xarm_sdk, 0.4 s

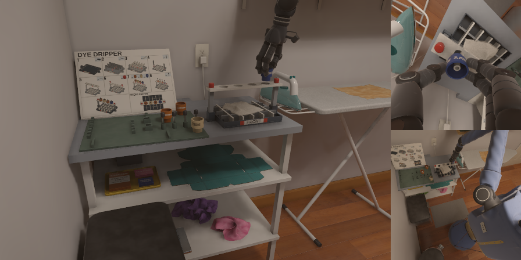R -72 -959 202, 9 -18 -98, 90 43 0, 36, tips 0 -29 176, 15 30 178, -15 29 178. Base. Camera 619 -34 402, -34 -86 -39, -93 37 0
arm.set_servo_cartesian([-71.8, -959.2, 202.4, 179.8, 11.3, 115.4])
arm.set_gripper_position(202)
arm.move_thumb(0.0, -29.3, 176.5)
arm.move_index(15.2, 30.2, 178.0)
arm.move_middle(-15.2, 28.7, 177.7)
base.move(0.0, 0.0, 0.0)

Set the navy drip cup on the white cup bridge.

arm.set_servo_cartesian([-70.3, -959.0, 198.7, 179.5, 11.2, 115.4])
arm.set_gripper_position(122)
arm.move_thumb(0.0, -16.6, 172.6)
arm.move_index(15.2, 19.4, 175.2)
arm.move_middle(-15.2, 19.8, 175.6)
